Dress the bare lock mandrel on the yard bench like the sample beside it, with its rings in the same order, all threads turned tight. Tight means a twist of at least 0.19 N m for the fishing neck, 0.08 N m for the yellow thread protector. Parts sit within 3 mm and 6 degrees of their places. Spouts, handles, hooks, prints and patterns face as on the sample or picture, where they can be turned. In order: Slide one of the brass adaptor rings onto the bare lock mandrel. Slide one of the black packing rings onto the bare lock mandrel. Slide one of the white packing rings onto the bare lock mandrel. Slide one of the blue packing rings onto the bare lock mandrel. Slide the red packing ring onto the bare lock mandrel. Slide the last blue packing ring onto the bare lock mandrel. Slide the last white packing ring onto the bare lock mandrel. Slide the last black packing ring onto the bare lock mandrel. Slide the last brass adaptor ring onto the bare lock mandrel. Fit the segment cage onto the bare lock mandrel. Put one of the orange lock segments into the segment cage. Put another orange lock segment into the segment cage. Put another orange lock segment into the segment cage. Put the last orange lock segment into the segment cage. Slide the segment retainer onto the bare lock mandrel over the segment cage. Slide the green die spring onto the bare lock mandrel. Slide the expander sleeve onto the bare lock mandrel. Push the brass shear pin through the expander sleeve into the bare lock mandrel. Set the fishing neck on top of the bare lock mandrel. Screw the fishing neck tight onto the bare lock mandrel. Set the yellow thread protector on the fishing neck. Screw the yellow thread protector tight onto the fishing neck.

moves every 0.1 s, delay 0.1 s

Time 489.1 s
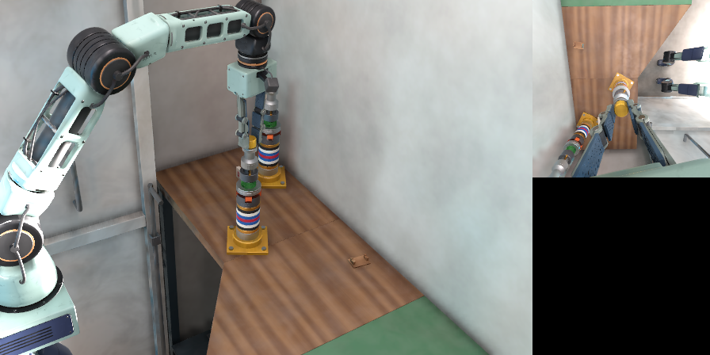C535 R498695570500600500423500437028e433624510

R500500500500553500500
R500500500500553500500
R500500500499554500500
R500500500499554500500
R500500500500554500500
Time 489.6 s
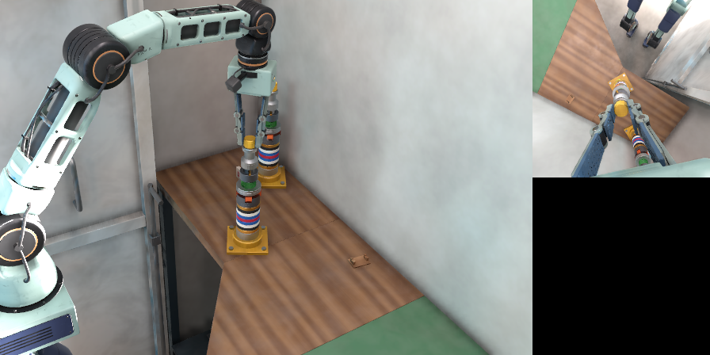C535 R498696570500600500406500533028e431624514

R500500500500553499500
R500500500500553499500
R500500500500553500500
R501500500500554500500
R501500500499554500500
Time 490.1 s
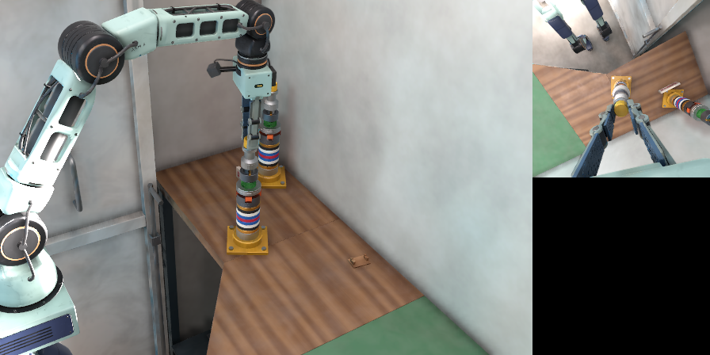C535 R498696570500600501478499598028e428623517

R501500500499554500500
R500500500499554499500
R500500500499554499500
R501500500500553499500
R501500499500553500500
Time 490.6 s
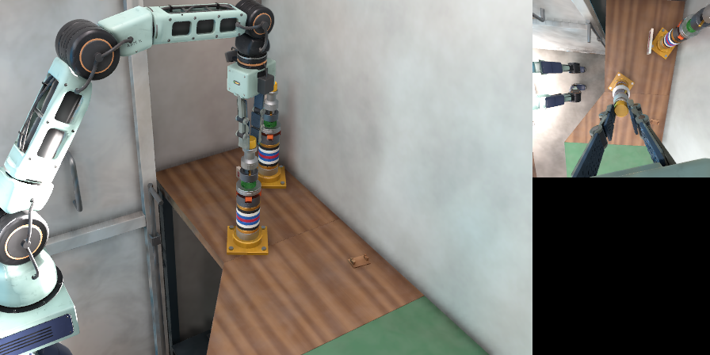C535 R498696571500600500565500576028e425624521

R501500499500553500500
R500500500499554500500
R500500500499554500500
R500500499499554500500
R500500499500552499500
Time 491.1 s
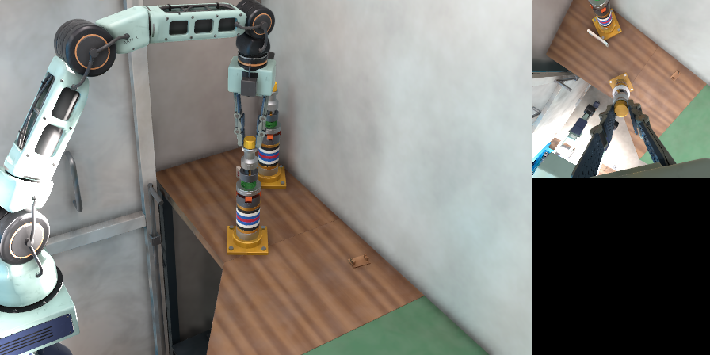C535 R498696571500600500599500485028e423625525

R500500499499546499500
R500500499499538500500
R500500499500522500500
R501500500
R501500500500501500500
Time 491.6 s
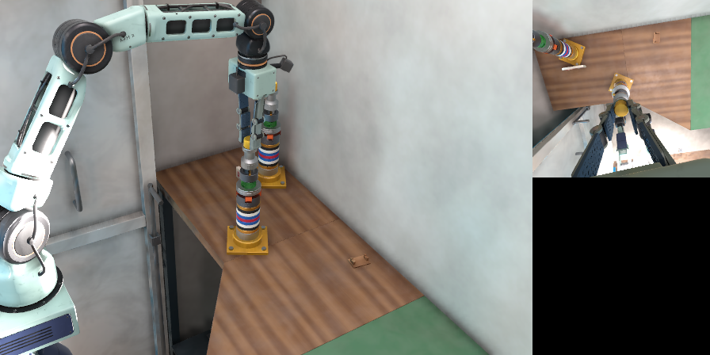C535 R497696570500600500561500421027e421625528

hold
R501500500500500500517
hold
hold
hold
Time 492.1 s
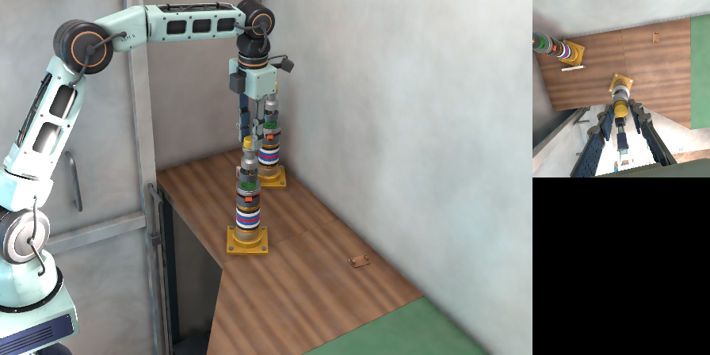C535 R498696570500600500561500421040e421626528

R499499500
R500493500500495500500
R499486499500490500500
R494478495500485500500
R486475489500481500500
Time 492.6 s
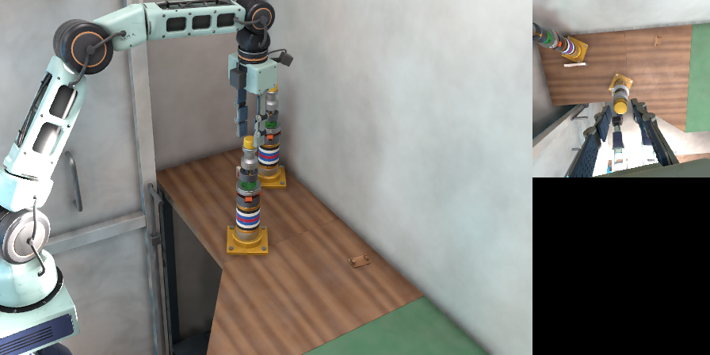C535 R497692570500600500569500428044e421625527

R476479480500482500500
R467486473500486500500
R465489472500488500500
R469490474499489500500
R477493481499492501500
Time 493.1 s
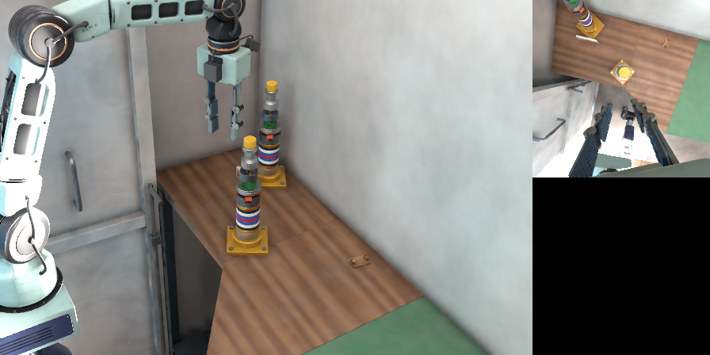C535 R482682558501600500587499451044e409615513

R485496488499495501500
R493498494500497501500
hold
hold
hold
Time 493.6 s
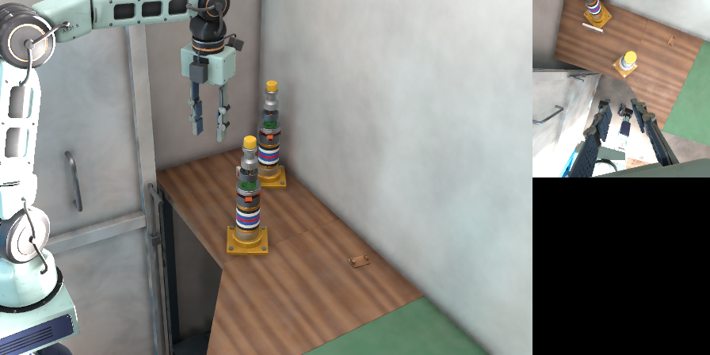C535 R476681554500600500590500457044e403611504

hold
hold
R500500500
hold
hold
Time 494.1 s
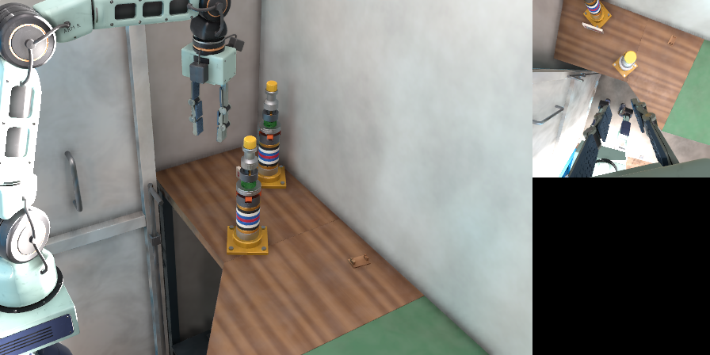C535 R476681554500600500590500457044e403611505

hold
hold
hold
hold
hold
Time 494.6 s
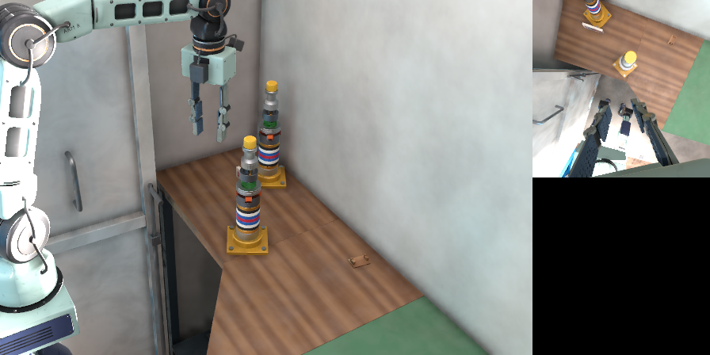C535 R476681554500600500590500457044e403611505

done
